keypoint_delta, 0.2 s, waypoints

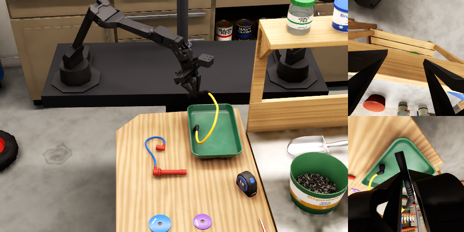R 72 1072 1404, 34 90 -26, 47 8 88, 11. L 735 1034 1438, -2 100 -1, 100 2 5, 66. Camera 2052, -1 64 77, 100 1 0

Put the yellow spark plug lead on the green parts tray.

R522529484483508510477509503 L500500500
